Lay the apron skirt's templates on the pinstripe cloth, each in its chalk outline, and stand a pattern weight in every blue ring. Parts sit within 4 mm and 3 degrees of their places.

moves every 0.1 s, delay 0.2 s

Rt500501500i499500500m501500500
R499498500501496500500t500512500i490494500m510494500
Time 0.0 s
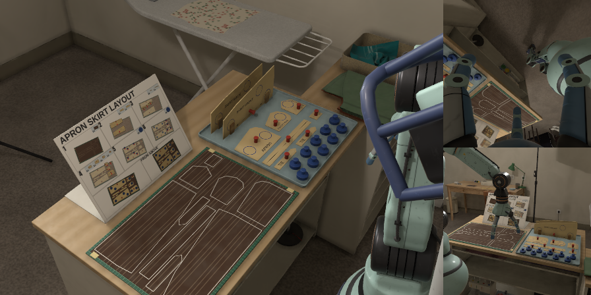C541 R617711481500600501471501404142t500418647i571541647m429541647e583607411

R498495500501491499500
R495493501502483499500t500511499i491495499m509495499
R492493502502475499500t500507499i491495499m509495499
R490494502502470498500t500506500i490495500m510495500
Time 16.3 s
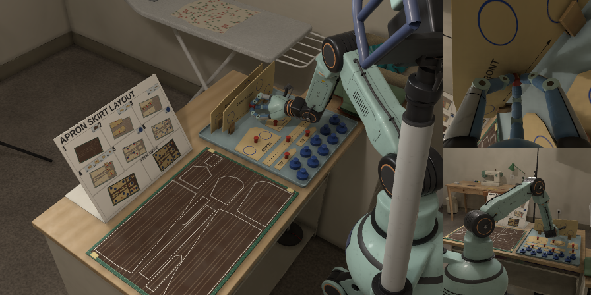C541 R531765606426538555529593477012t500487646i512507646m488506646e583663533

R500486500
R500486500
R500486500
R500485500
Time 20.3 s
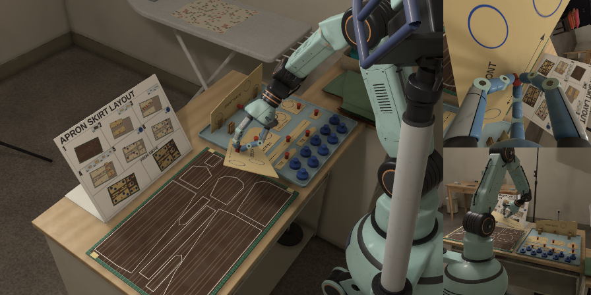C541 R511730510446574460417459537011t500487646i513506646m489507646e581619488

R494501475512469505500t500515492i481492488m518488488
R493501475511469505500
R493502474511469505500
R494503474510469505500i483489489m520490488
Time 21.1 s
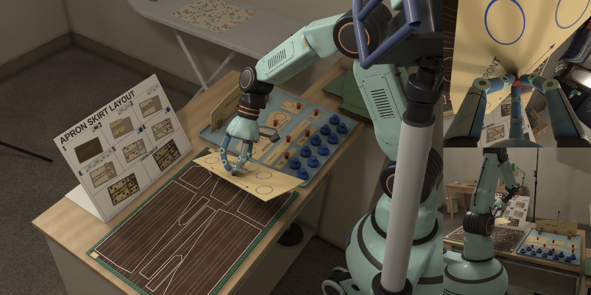C541 R507732488477585453436451442011t500487646i510508646m487505646e574619480

R493505473506469506500
R493506472506468505500
R493507471506468505500i484488489m520492488
R493509471506468505500
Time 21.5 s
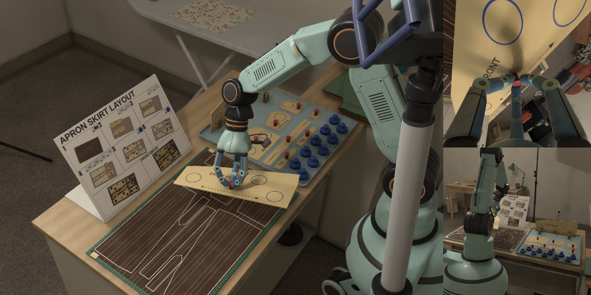C541 R504734476492589456475455414011t500487646i511507646m487505646e569621476

R493511470505467504500
R493512469504468504500
R492516467503468503500
R492520466503467502500
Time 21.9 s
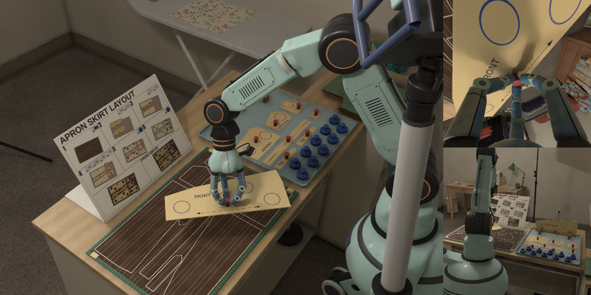C541 R502737464505593463518462409011t500487646i511507646m488506646e562623470

R492526468502469502500
R493531471502473501500
R495533477501480499500
R497532485501487497500
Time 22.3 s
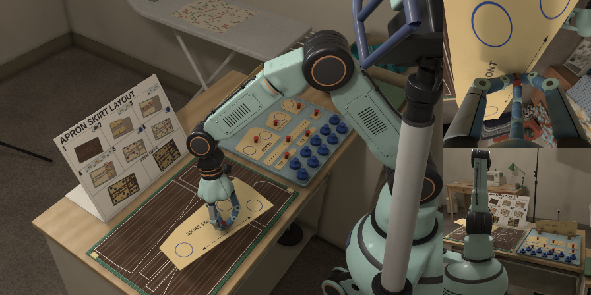C541 R498747448519595474565468431011t500487646i512506646m488507646e552630463

R498527493500493497500i481491489m517489489
R499521498
R500514500
R500508500500501500500
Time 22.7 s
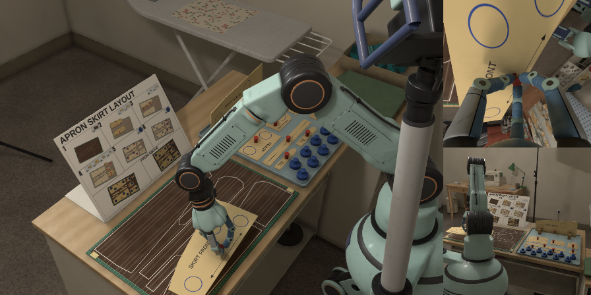C541 R497761441528594481578466447011t500487646i513505646m489507646e542640458

hold
hold
hold
R500500500
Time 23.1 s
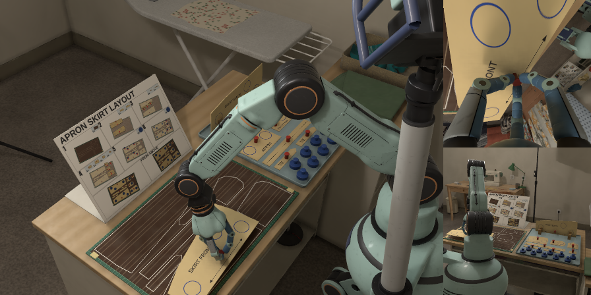C541 R497765441528594480577465447011t500487646i512506646m489507646e539643458

hold
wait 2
R499502500502502499500
R498505499503505499500i481491488m517489489
R497506499502505499500
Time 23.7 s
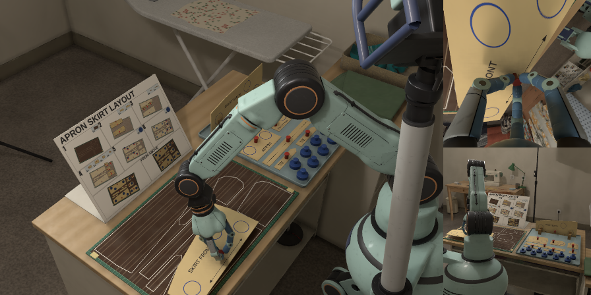C541 R497765441528594480577466446011t500487646i512506646m489507646e539643458

R498506499501504499500
R498506499501504499500
R498505499501503499500
R499503500
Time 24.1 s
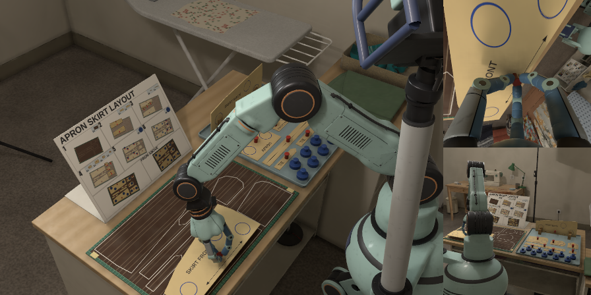C541 R496768441528594481573466440011t500487646i512506646m488507646e538645458

R500503500
R500507500
R500510500
R500508500
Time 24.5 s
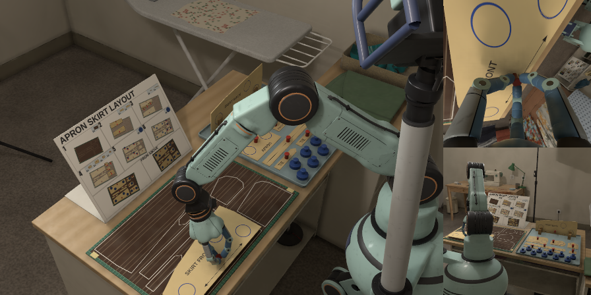C541 R495769441529594481571466438011t500487646i512506646m488507646e537646458

R500504500i481492488m517488489
hold
hold
hold
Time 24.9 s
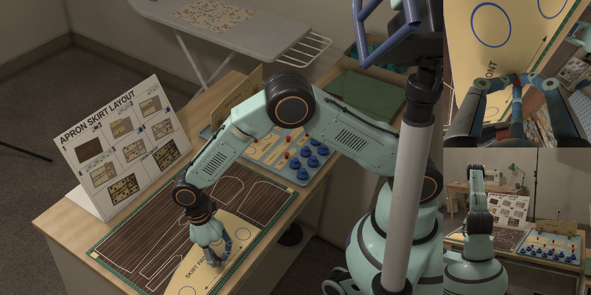C541 R496773440529594481571466438011t500487646i512506646m488507646e535648457

Rt500508496i490496495m509494495
R500499500t500501500i500499500m501500500
R500498500t500498500i502501500m498501500
R500498500t500496500i503502500m497502500
Rt500489500i509506500m491505500
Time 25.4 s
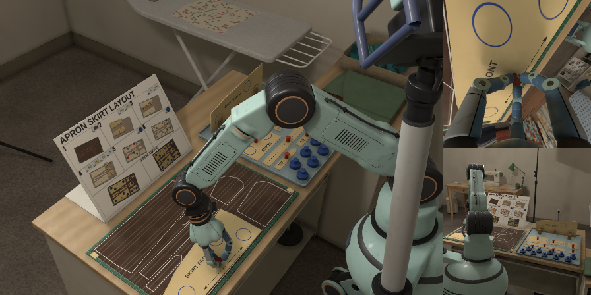C541 R496773440529594481571466438012t500486646i513507646m488507646e535648457

R500498500t500481500i514509500m485509500
R500494500t500486500m487507500
R500489501t500493500m492505500
R501482502501500501500i503502500
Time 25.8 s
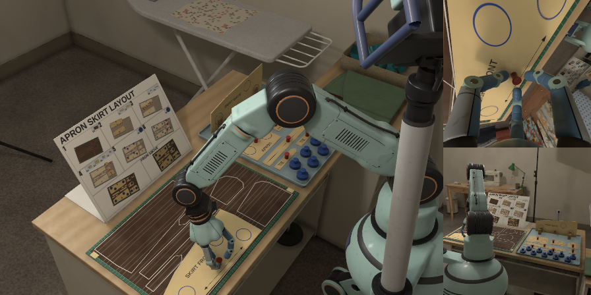C541 R496772440529594481571466438038t500471647i523513646m478513646e535648457

R502476505501501502500
R504474518502502504500
R507477533503504506500
R509482545505505508500
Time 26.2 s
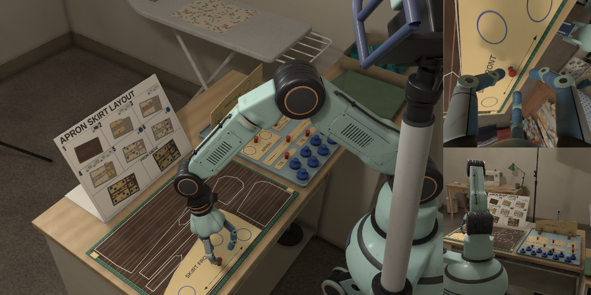C541 R496763442526595482571468437048t500468647i528516646m473516646e539642458

R511487551506504510500
R512490556507504511500
R512493556509503512500
R512495556510502513500
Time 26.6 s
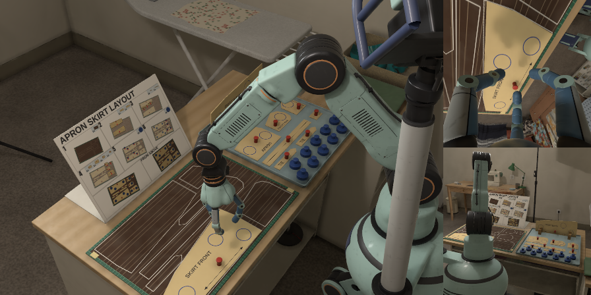C541 R500756463511599488570483430048t500468647i528516646m472516646e551632465

R512496556511501513500
R512497555511501513500
R512498556511500514500
R512499557512499514500
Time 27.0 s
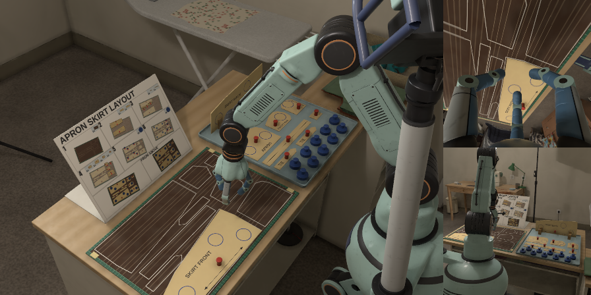C541 R504754486494600500569504428048t500468647i528516646m472516646e562624472

R512499556512499513500
R512500557513499513500
R512501557512499513500
R511501556511499513500
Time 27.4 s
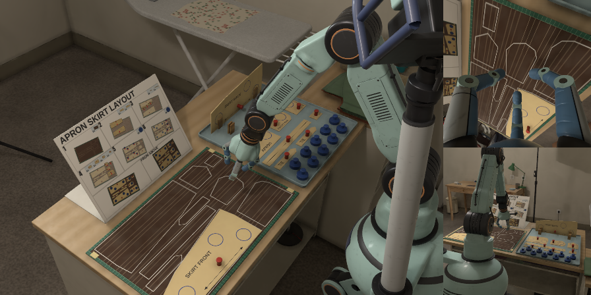C541 R509753514472594518565533431048t500468647i528516646m472516646e569621478

R512500560512498513500
R512501561512498512500
R512503561512499512500
R512504559511499512500
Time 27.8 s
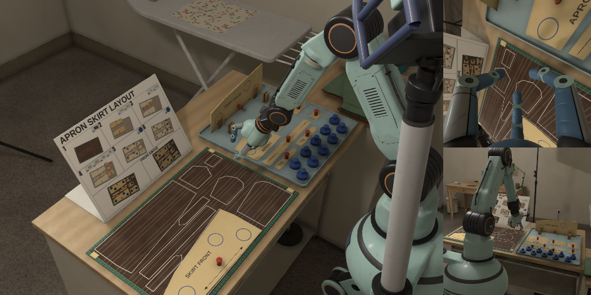C541 R514753539454583532558555440048t500468647i528516646m472516646e572624488

R512505558511499512500
R511506558512498512500
R511508559512498512500
R510509557511499511500
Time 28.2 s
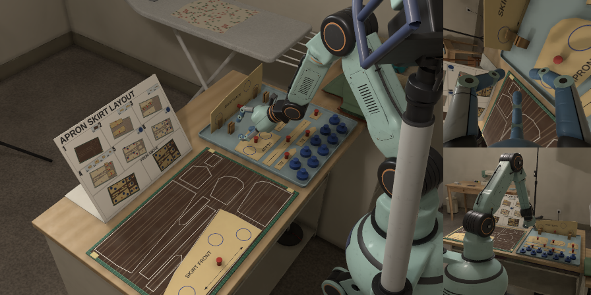C541 R519754565440567543548574452048t500468647i528516646m472516646e574632502

R510510555511499510500
R510511552511499509500
R508512546510499507500
R507513539508499505500
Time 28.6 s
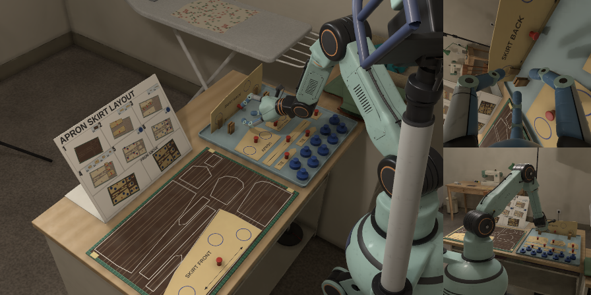C541 R523757589430550551537587466048t500468647i528516646m472516646e577645519

R506514532507500504500
R504515524
R502514516502501501500
R501511509
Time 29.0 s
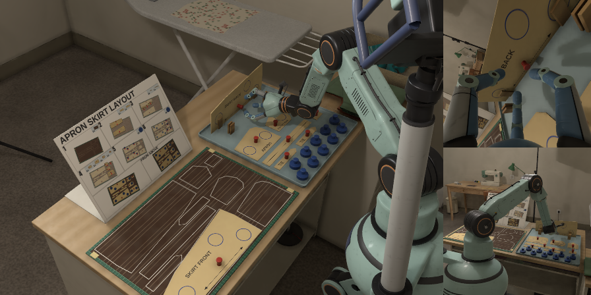C541 R526762606426539555531592476048t500468647i528516646m472516646e581659530

R500508503501500501500
hold
R500501500
hold
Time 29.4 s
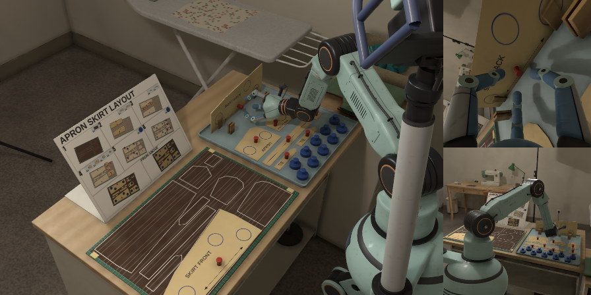C541 R527767609426537556530593477048t500468647i528516646m472516646e581666533

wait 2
R497504503t500505500i496498500m504498500
R493508505
R490510507500500501500t500505500i496498500m504498500
R490508508t500505500i496498500m504497500
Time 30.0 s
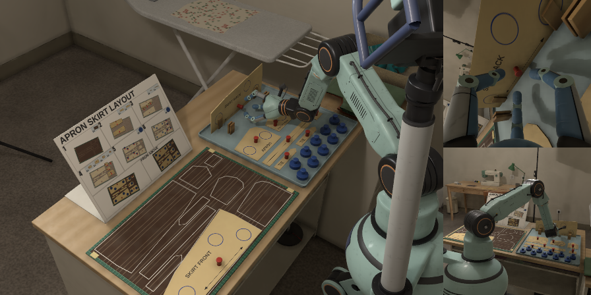C541 R526767609426537556530593478047t500469647i527516646m473516646e581667534

R491505507t500505500i496498500m504497500
R492503505t500505500i496498500
R495501504t500505500i496498500m504498500
R498501502t500505500i496498500m504498500
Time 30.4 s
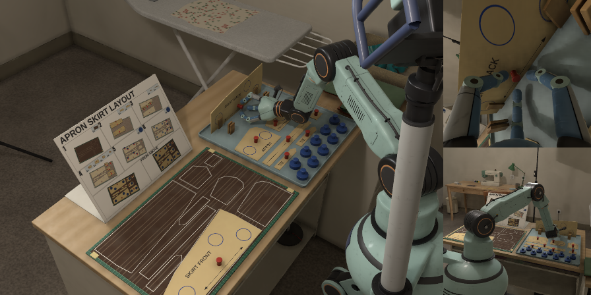C541 R522771612425537556529593478035t500476647i522513646m478513646e579672535

R499500501t500505500i496497500m504498500
R498500501t500505500i496497500m504498500
R498500502t500505500i496497500m504498500
Rt500505500i496498500m504498500
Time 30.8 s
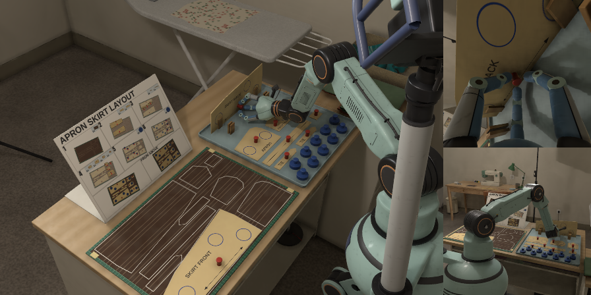C541 R521771613425536556529593478024t500482647i518511646m482510646e578673535

R499500501t500505500i496498500m504497500
Rt500500499i496498500m502499500
R499500500t500501500i499500500m501499500
Rt500507497i492495496m508495496
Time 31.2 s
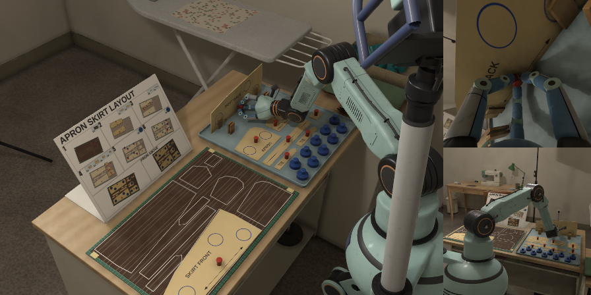C541 R520771614425536556529593478015t500487647i514508647m485509647e578674535

Rt500514494i485491491m516491491
Rm515491491
Rt500511494
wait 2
R500499500
R500497500
R500494500
R500491500
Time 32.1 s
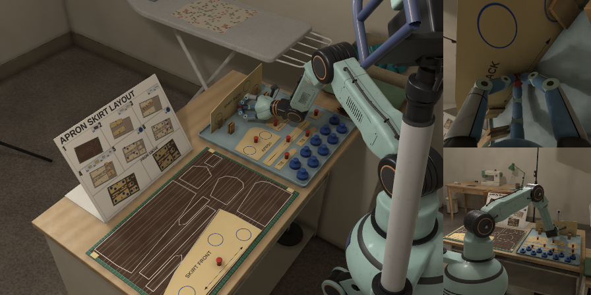C541 R520771614425536556529593478012t500488646i512507646m487508646e578674535

R500489500
R500488500
R501488500t500512494i485492491m514490491
R501488500t500513493i483490489m516489490
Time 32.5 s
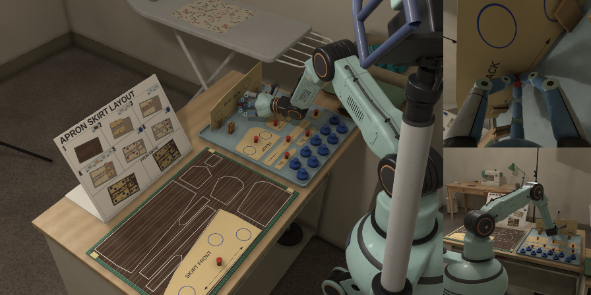C541 R520767614425537556529593478012t500488646i512507646m487508646e578671534

R500487500t500515492i482489488m518488488
R500487500i481489487m519488487
R501486500
R501487500
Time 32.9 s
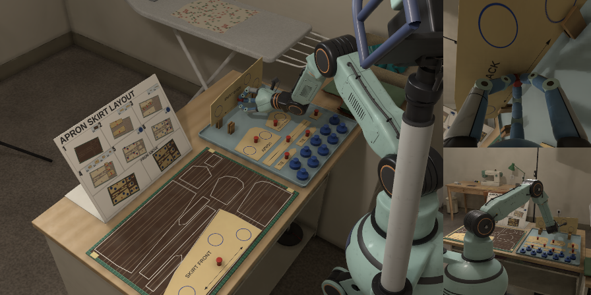C541 R520763614425537556529593478012t500488646i512507646m487508646e579666532

R500486500
R500485500
R500485500
R500486500
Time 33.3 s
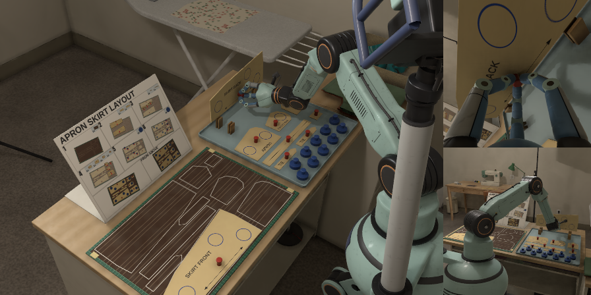C541 R520757614425537556529593477011t500488646i512507646m487508646e580662531

R501490500
R501492500
hold
hold
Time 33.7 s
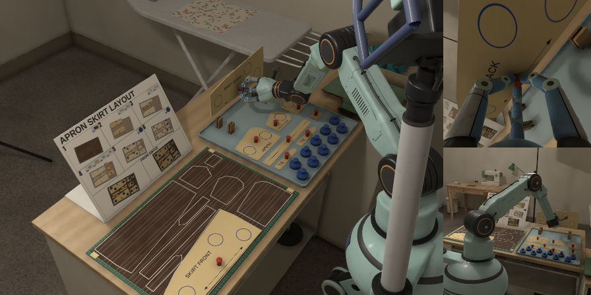C541 R520751614425537556529593478011t500488646i512507646m487508646e580658529

R499500500
R499500500501500501500
R500500500
hold
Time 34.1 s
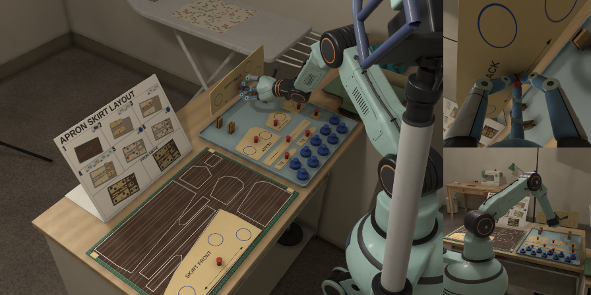C541 R520750614425537556529593477011t500488646i512507646m487508646e580657528

R500498500
R498489497498501501500
R495480491495503502500
R488474479491504503500
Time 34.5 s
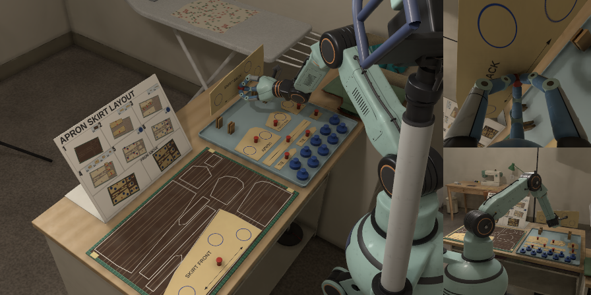C541 R520749614425536556528593478011t500488646i512507646m487508646e580657528

R480472466485505505500t500516491i482489488
R474476458480507507500
R471481454476510508500
R470485452473512508500
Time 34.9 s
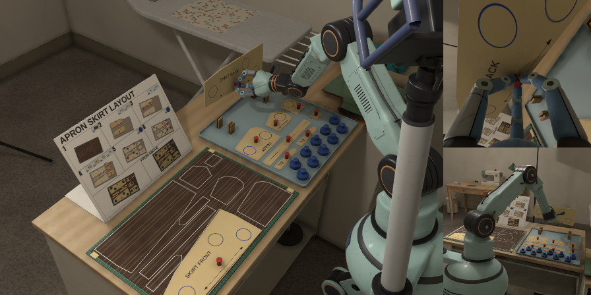C541 R515739605426540555521590463011t500488646i512507646m487507646e579645520

R471489453473513508500
R472491456473515509500
R472492457472517509500
R473494459473518508500
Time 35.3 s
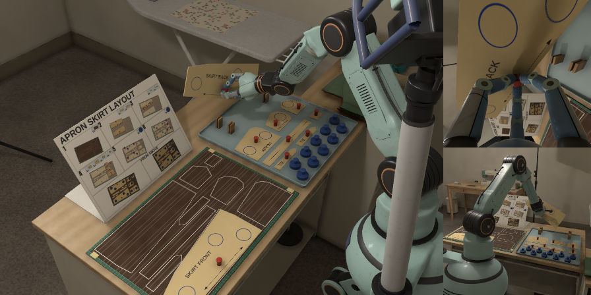C541 R502733585430551550501571430011t500488646i512507646m487507646e574633505

R474495460474518507500
R475496461474519507500
R475497462475520507500
R475497462475522507500
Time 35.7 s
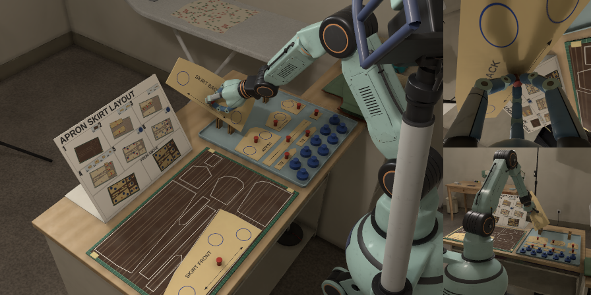C541 R490730566435562545473536411011t500488646i512507646m487507646e571628494

R475499462476523507500
R476500462477522507500
R475500461477523506500
R475501461478524505500
